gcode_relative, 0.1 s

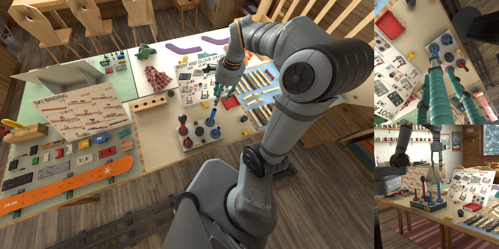R 403 305 310, 0 0 -100, -46 -89 0, 57. Base. Camera -10 205 828, 35 25 -90, 58 -81 0

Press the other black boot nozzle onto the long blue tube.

M100 (base) 0.3 -0.2 0.0
